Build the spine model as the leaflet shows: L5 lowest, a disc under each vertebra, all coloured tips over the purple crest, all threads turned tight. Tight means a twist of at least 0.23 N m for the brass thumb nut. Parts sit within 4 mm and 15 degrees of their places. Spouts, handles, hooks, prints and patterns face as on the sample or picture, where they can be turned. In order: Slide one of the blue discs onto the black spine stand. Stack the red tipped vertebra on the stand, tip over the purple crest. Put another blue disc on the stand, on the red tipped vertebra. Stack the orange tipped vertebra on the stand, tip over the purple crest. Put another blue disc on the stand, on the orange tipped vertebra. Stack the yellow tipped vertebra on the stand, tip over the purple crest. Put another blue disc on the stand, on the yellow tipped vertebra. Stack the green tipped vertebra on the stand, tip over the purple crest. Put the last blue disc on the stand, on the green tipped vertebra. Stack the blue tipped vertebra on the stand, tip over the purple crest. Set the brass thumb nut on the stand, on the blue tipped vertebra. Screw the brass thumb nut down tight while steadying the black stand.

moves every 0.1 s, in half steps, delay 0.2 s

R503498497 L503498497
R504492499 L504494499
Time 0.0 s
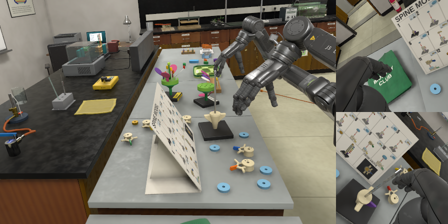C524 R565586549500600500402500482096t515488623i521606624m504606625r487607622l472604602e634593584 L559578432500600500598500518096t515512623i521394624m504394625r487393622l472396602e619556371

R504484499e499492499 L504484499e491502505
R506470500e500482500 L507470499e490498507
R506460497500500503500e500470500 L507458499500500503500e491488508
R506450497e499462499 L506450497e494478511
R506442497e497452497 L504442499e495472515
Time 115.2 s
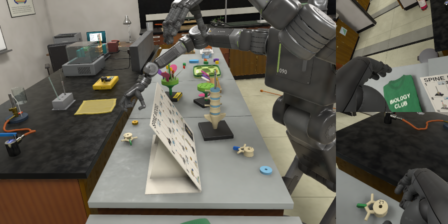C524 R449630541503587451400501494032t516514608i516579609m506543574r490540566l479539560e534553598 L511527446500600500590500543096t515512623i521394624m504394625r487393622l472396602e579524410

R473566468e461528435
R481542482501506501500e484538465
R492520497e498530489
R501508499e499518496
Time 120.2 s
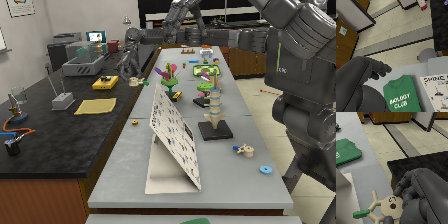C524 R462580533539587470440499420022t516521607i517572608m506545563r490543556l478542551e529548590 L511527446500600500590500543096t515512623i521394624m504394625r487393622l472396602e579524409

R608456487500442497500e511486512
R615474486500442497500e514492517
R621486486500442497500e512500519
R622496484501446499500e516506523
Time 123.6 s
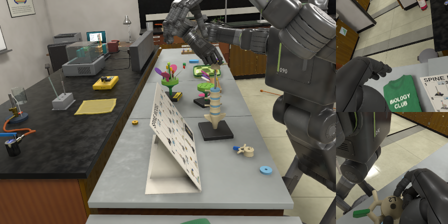C524 R548575543545587521543500410022t517521607i517572608m506545563r490543556l478542551e554551616 L512527446500600500590500543096t515512623i521394624m504394625r487393622l472396602e579524410

R503518497
R504520499
R503520500
R503516500
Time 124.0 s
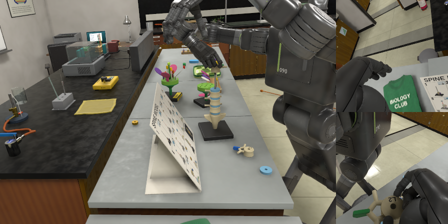C524 R548579543545587521543500410022t517521607i517572608m506545563r490543556l478542551e554551616 L511527446500600500590500543096t515512623i521394624m504394625r487393622l472396602e579524410

R503512497
R503510497
hold
hold
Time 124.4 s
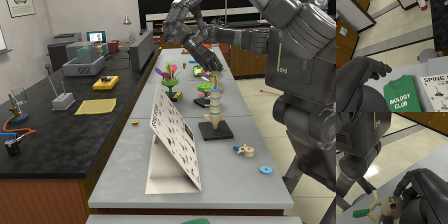C524 R548582543545587521543500409022t517521607i517572608m506545563r490543556l478542551e555552617 L511527446500600500590500543096t515512623i521394624m504394625r487393622l472396602e579524410

hold
R501514499
R501532499
R501552499
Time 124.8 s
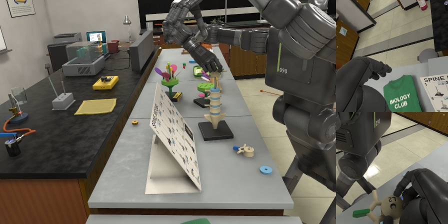C524 R548584543545587521542500409022t517521607i517572608m506545563r490543556l478542551e555552617 L511527446500600500590500543096t515512623i521394624m504394625r487393622l472396602e579524410

R501560499
R504554499
R504540499
R501520499
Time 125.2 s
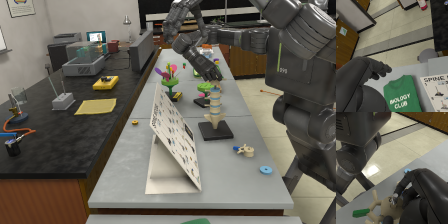C524 R548595543546586521542500409022t517521607i517572608m506545563r490543556l478542551e555553617 L511527446500600500590500543096t515512623i521394624m504394625r487393622l472396602e579524410

hold
hold
hold
Rt499507498i501493498
R504496499t500502499i501498499
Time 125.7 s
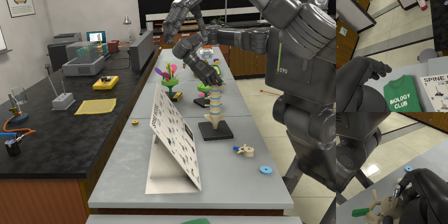C524 R548597543545587521543500409022t518521606i517572608m506545563r490543556l478542551e555554617 L512527446500600500590500543096t515512623i521394624m504394625r487393622l472396602e579524410

Rt500499500i500501500
R503494500500502500500t500498500i500501500
R501492499500510500500t500497500i500502500
R501490499500522500500t499497500i500502500
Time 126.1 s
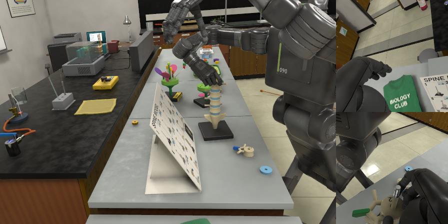C524 R548597543545587521542500409024t517520607i517573608m506545563r490543556l478542551e556553617 L511527446500600500590500543096t515512623i521394624m504394625r487393622l472396602e579524410

R503488500500538500500t499495502i499506501m500499503r500498502l500499502
R504486502500548500500m500499507r500499504l500499503
R504488502500554500500t499498501m500498507r500497505l501498505e571502532
R503494500500554500500m500500506r500499506l500499503e574506529 Le498502504
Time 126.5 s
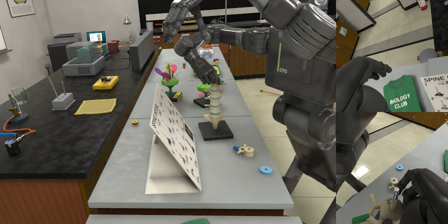C524 R548595543549586510520500402031t517515608i516578609m506544566r490542558l478541553e564553622 L511527446500600500590500543096t515512623i521394624m504394625r487393622l472396602e579524410

R503498500500554500500m500500505l501498503
R501498499501554501500r500501503l501499503
R503506500501554501500r500500502
R503510500500552500500r500500502l500500502e579502517
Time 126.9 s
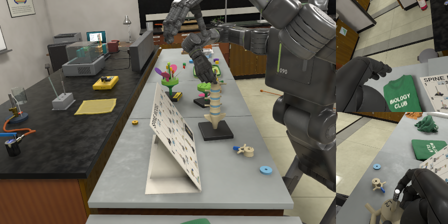C524 R548595542549587491481500402031t516515608i516579609m506543573r490540564l479539557e579553627 L512527446500600500590500543096t515512623i521394624m504394625r487393622l472396602e579524410

R503510500499542501500
R501508499499530501500
R501506499500516500500
hold
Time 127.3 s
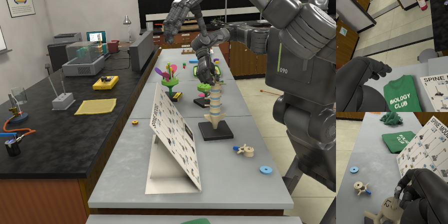C524 R548597542544587476453500412031t516515608i516579609m506543574r490540566l478539559e592553629 L512527446500600500590500543096t515512623i521394624m504394625r487393622l472396602e579524410

R500498497
hold
hold
hold
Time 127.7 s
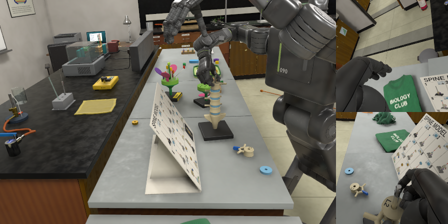C524 R548597542543587475451500413031t516515608i516579609m506543574r490540566l478539559e593553629 L512527446500600500590500543096t515512623i521394624m504394625r487393622l472396602e579524410

hold
hold
R500500497
hold
hold
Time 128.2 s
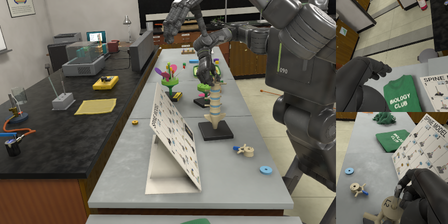C524 R548597542543587475451500413031t516515608i516579609m506543574r490540566l478539559e593553629 L512527446500600500590500543096t515512623i521394624m504394625r487393622l472396602e579524410

hold
R501498499500502500500t501505499i501495499
hold
Rt500504499
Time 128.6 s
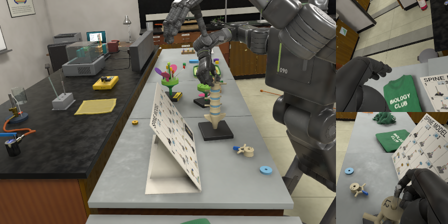C524 R548597542543587475451500413031t516515608i516579609m506543574r490540566l478539559e593553629 L512527446500600500590500543096t515512623i521394624m504394625r487393622l472396602e579524410

Rt500503499i500495500
Rt500503499i500495500
Rt500502500i500499500
Rt500501500i500498499
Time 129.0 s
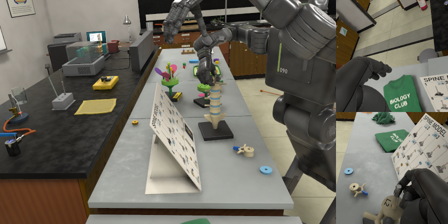C524 R548597542543587475450500413023t516520607i517573608m506543574r490540566l478539559e593553629 L512527446500600500590500543096t515512623i521394624m504394625r487393622l472396602e579524410

Rt500505499i501494498m500500497r500500497l501501498
Rt500507498i501491497
R500498497500498500500m500500497r500500497l501500497
R500498497500488500500t501510497i502491497m500500497r500500497l500500498
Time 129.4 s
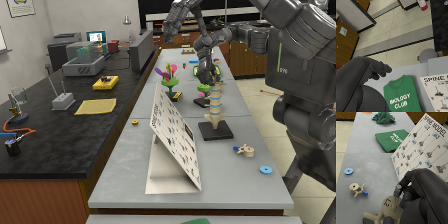C524 R548597542543587475450500413022t516521607i517572608m506543572r490541564l479539558e593553629 L512527446500600500590500543096t515512623i521394624m504394625r487393622l472396602e579524410

R500498497500478500500m500500497r500500497l500500498
R500498497500470500500m500500497r500500497l500500498
R500498497500466500500m500500497r500500497l500501498
R500498497501464501500
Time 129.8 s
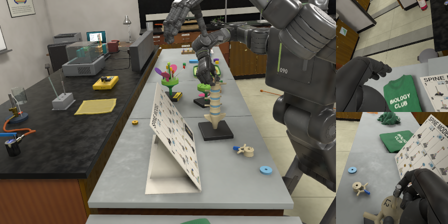C524 R548597542546587479459500409021t517521607i517571608m506543568r490540561l479540555e588553629 L512527446500600500590500543096t515512623i521394624m504394625r487393622l472396602e579524410

R500498497501464501500m500500497r500501497l500501498
R501498499500464500500
R503498497501464499500
R502498496501464499500m500501499r499501499l500501499
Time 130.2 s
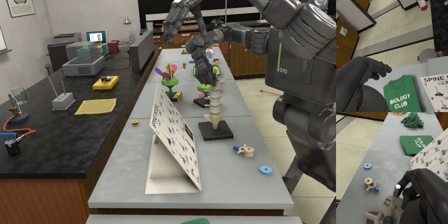C524 R548597543549587493486500401021t517521607i518572608m507543564r490541557l478541552e577553626 L512527446500600500590500543096t515512623i521394624m504394625r487393622l472396602e579524410

R502496496500464500500
R503496497500464500500
R501498499500464500500
R501498499500468500500
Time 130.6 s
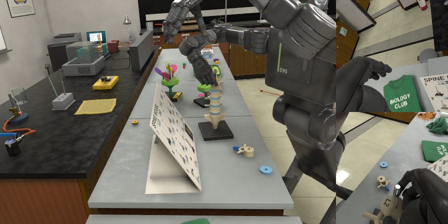C524 R548597543550587504509500400022t517521607i518572608m506544563r490542556l478542551e567553623 L511527446500600500590500543096t515512623i521394624m504394625r487393622l472396602e579524410

R503498497500474500500
R503498497500486500500
hold
hold
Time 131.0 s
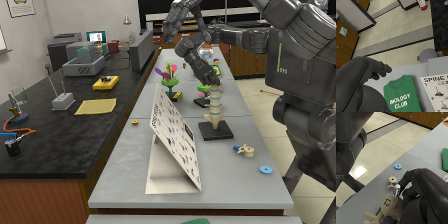C524 R548597543548587515530500405022t517521607i518571608m506544563r490542556l478542551e560553620 L511527446500600500590500543096t515512623i521394624m504394625r487393622l472396602e579524410

R501496499501500501500t500507498i500493498m500501500r500501500
Rt500502499i500497499m500501500
R501494499t500499500i500501500m500499500r500499500
R501492499t500498500m500499500r500499500
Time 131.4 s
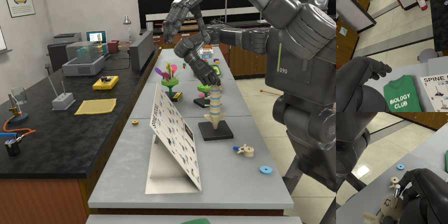C524 R548597543548587515530500405022t517521607i517572608m506545563r490542556l478542551e560553620 L512527446500600500590500543096t515512623i521394624m504394625r487393622l472396602e579524410

R497484497t499498500i500502500
R492476494t500497500i500503500
R472468488t499496501i499506500m500500504r500499502l500500502
R457458483m500500506r500499506l501498505
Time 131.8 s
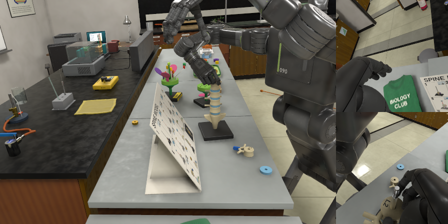C524 R547595543547587515530500405025t517519607i517573608m506544563r490541556l478542551e559553619 L511527446500600500590500543096t515512623i521394624m504394625r487393622l472396602e579524410

R471440478500504500500t499498500m500501507l500499503
R502426476500506500500m500500506l501498504
R543428479500510500500m500500505r500500502l501498503
R571438483500512500500r500500502
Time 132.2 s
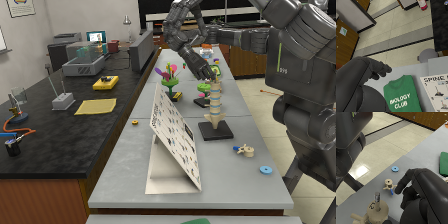C524 R541586539548587514528500404031t516515607i516579608m506544570r490540562l478540555e554552616 L511527446500600500590500543096t515512623i521394624m504394625r487393622l472396602e579524410

R584460485500514500500r500500502l500500502
R578480487500512500500r500500502
R561494489r500500502
R540498490499504499500
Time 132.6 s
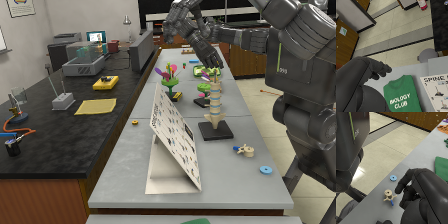C524 R554575536548587510520500402031t516515607i516579608m506544574r490540564l479539559e560552620 L512527446500600500590500543096t515512623i521394624m504394625r487393622l472396602e579524410

R520500492
hold
hold
hold
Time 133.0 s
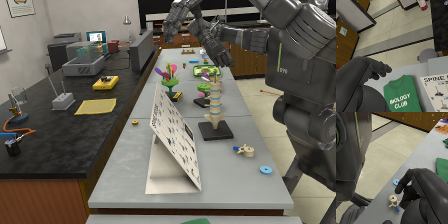C524 R561575534549587509518500402031t516515607i516579608m506544574r490540566l478539559e562552621 L512527446500600500590500543096t515512623i521394624m504394625r487393622l472396602e579524410

B496499500
B485496500
B474492500
B470491501
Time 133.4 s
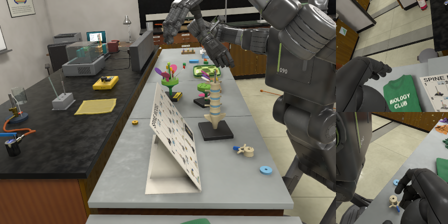C524 R562575535549586509518500402031t516515607i516579608m506544574r490540566l478539559e565552623 L512528446501600500590499543096t515512623i521394624m504394625r487393622l472396602e581524411

B477493500
hold
hold
hold
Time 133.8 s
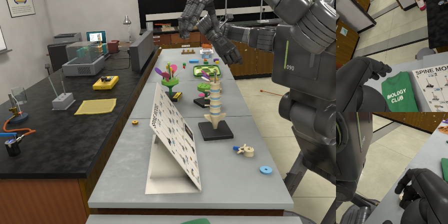C524 R573575545548587508518499402031t516515607i516579608m506544574r490540566l478539559e572552629 L524525457499600499590501543096t515512623i521394624m504394625r487393622l472396602e588524418

R488500487
hold
hold
hold
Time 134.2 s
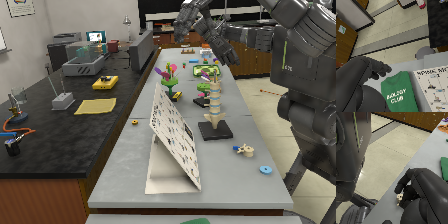C524 R568575541549586509518500402031t516515607i516579608m506544574r490540566l478539559e571552629 L519528452501600501590499543096t515512623i521394624m504394625r487393622l472396602e588524417

hold
hold
hold
hold
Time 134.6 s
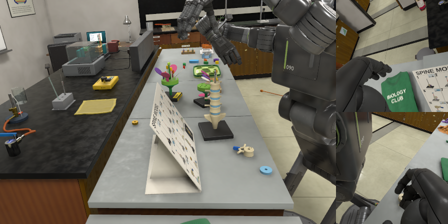C524 R570575543549587508518500402031t516515607i516579608m506544574r490540566l478539559e572552629 L521527454500600500590500543096t515512623i521394624m504394625r487393622l472396602e588524418

Li499500500m500504500
Li498500500m500524497r500516501l500505502
Li496500500m501550480r500544493l502529507
Li495500500m502554456r502561465l506557491
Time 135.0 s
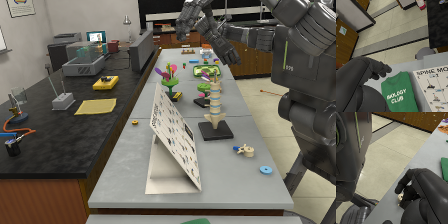C524 R570575542549587509518500402031t516515607i516579608m506544574r490540566l478539559e571552629 L520527453500600500590500543096t515512623i520394624m504403625r488398622l472397603e588524418

Lm502532458r503546448l507557463
Lm501511475r502517459l504531455
Lr501503483l500506469
Lm500501495r500500497l500500490
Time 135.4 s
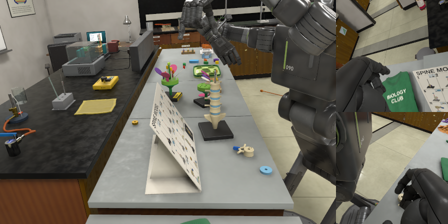C524 R570575542549587509518500402031t516515607i516579608m506544574r490540566l478539559e571552629 L520527454500600500590500543071t515512623i515396624m506455579r490460573l479462572e588524418

Lt500499501i500502501r500501495l501499496
R496504507500502500500 L508510500t500493501i500507501e505504490
R487510518500506500500 L517526501501502501500t500488502i500512501r500500497e514506474
R472520534500512500500 L530554500506506503500t500486501i500512496l500500499e526514449
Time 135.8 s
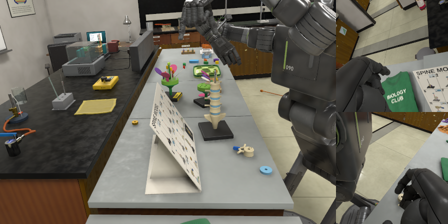C524 R570575543549587508518500402031t516515607i516579608m506544574r490540566l478539559e572552629 L521528454500600500590500543068t515511623i515400625m506456575r490460567l479461560e588524417

R460530548500516500500 L542576501508508503500i500511491e538518432
R450536561500522500500 L551592502508510503500i500508489e546518427
R444542569501528501500 L552600503511510503500t500499496e545532431
R439544573501530501500 L552604503514512503500t500494492i500503493e539554436
